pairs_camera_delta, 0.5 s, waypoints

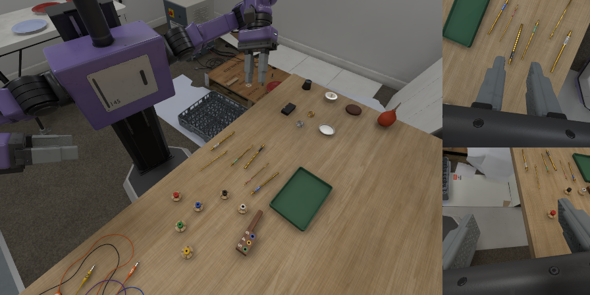R -349 -2 481, 76 -6 64, 63 26 -73, 94. L 95 -192 589, -2 97 26, -83 -16 53, 28. Camera 572, 0 -61 -79

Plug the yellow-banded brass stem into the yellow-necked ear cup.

R: position x=+0 y=+0 z=+0 rotation rx=-0.1 ry=-0.1 rz=+0.1 | L: position x=-94 y=+154 z=+40 rotation rx=+35.0 ry=+14.5 rz=-0.7
